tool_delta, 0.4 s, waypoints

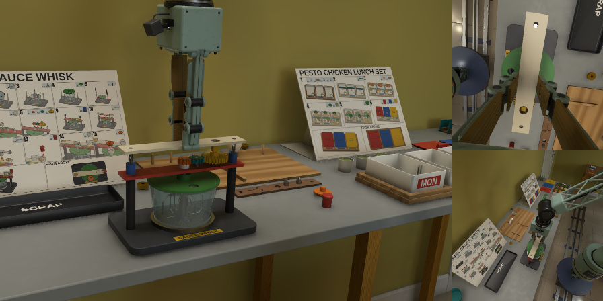R -66 244 940, 1 100 0, -48 0 87, 39. Base. Camera 1303, 2 28 96, 100 -6 0

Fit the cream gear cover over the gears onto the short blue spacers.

R500500511500500500461 B500500500
